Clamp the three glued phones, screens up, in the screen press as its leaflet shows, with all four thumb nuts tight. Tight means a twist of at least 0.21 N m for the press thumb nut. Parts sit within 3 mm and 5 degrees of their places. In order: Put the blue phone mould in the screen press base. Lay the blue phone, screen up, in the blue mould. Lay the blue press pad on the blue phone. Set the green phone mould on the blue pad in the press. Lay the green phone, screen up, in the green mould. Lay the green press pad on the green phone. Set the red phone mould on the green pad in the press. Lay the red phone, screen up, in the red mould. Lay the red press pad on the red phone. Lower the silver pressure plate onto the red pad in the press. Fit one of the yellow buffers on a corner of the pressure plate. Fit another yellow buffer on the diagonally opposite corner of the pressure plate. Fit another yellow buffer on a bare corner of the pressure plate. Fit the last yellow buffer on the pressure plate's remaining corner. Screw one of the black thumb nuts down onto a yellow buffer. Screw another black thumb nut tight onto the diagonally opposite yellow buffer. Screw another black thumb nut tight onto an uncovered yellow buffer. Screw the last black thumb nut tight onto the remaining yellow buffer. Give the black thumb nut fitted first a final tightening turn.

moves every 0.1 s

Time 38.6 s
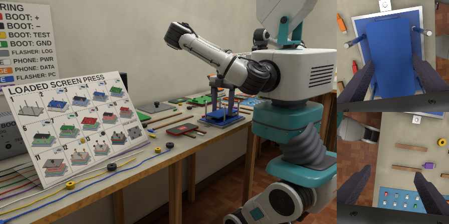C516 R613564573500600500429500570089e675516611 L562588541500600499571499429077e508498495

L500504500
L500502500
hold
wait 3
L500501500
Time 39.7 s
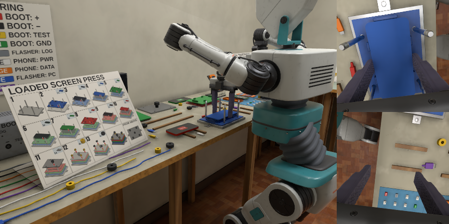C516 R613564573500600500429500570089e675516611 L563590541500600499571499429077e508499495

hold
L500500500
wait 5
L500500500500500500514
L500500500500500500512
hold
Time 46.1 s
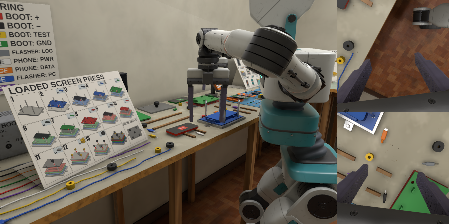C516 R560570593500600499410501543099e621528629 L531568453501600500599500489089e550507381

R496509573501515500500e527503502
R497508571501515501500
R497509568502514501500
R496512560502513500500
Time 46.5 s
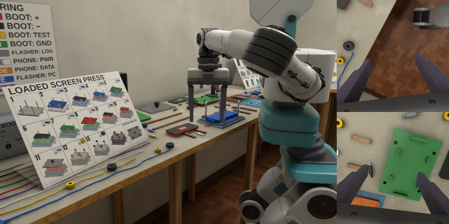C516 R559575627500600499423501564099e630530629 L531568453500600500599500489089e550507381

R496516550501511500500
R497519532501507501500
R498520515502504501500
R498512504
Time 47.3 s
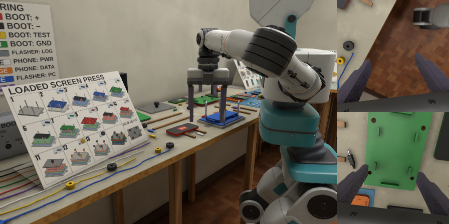C516 R558583639500600500430500571099e631531629 L531568453501600500599500489089e550507381

R500510500
R502519500
R502520500
R501515500
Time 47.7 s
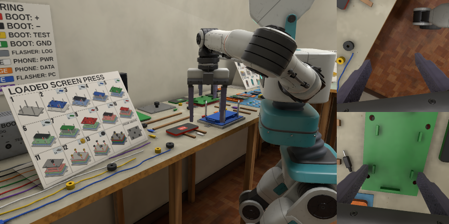C516 R559590639500600500430500571099e633533629 L531568453501600500599500489089e550507381

R501509499
R500505499500500500471
R500502500
R500501500
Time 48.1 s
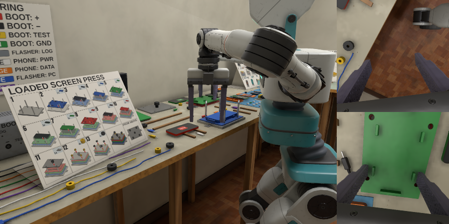C516 R559592638500600500430500571098e633533629 L531568453500600500599500489089e550507381

hold
hold
hold
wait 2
R500491498
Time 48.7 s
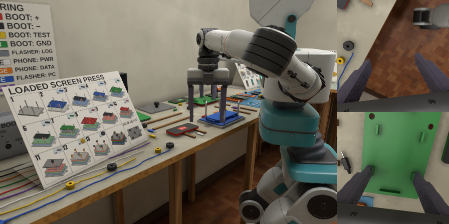C516 R559592638500600500430500571084e633533629 L531568453501600500599499489089e550507381

R500480492
R502472478
R506470464500499500500
R506471452
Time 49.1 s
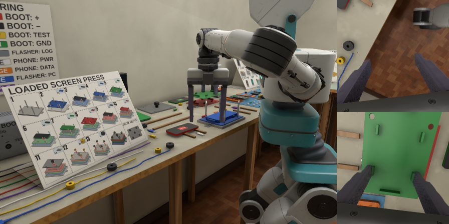C516 R560580627499600501429499571084e633532629 L531568453501600500599499489089e550507381

R504473443
R503474439e485490499
R505474438
R507477438
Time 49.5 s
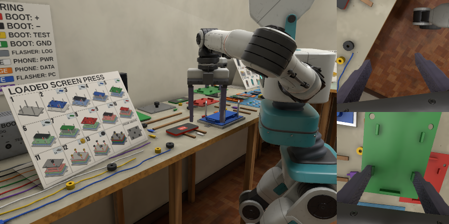C516 R563569600499600501429499571084e628528629 L531568453501600500599499489089e550507381

R509483438
R509491435
R509497431498499499500e462486492
R507499431e456483488
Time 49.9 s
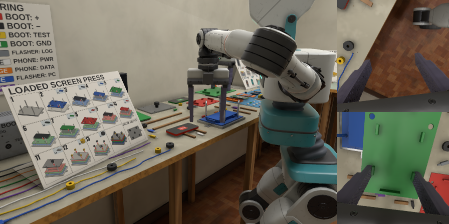C516 R566565576500600501429499570084e614523627 L531568453501600500599499489089e550507381

R506500435e452484483
R506501445e458486482
R506503457e468488483
R504506472
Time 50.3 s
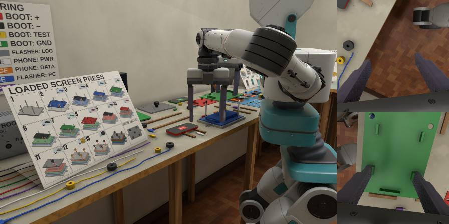C516 R569566551500600501428499570084e596516619 L531568453501600500599499489089e550507381

R502507484
R501506493
R501504497
hold
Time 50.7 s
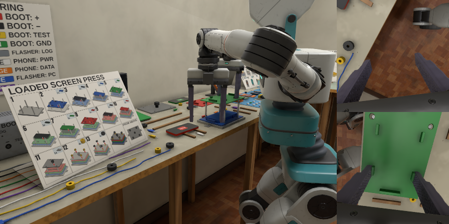C516 R570569548500600500428500570084e593516618 L531568453501600500599499489089e550507381

R500500499
hold
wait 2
R499501501
R499502501
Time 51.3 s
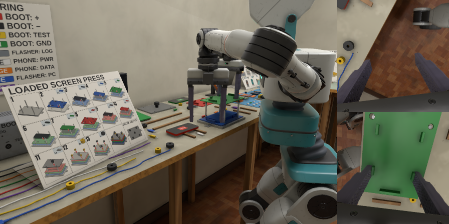C516 R569569548500600500429500570084e592517618 L531568453501600500599500489089e550507381

R499504501
R500505501
R501505501
R501504500
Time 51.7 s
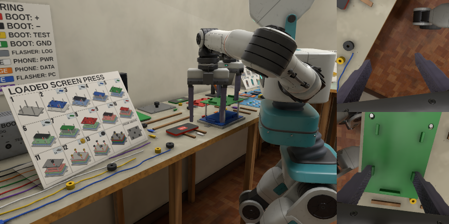C516 R570571548500600500428500570084e593518618 L531568453501600500599499489089e550507381

R500505500
R501506501
R501505500
R501504500
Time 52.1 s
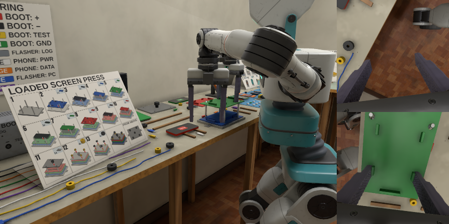C516 R570573548500600500428500570084e593519619 L531568453500600500599500489089e550507381

R500499500500500500500
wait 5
R501500500
R500501500
hold
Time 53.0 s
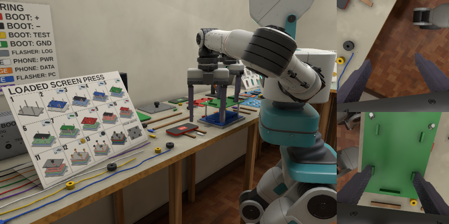C516 R570573548500600500428500570084e593519619 L531568453501600500599499489089e550507381

R499501500
hold
R499502500
R500502500
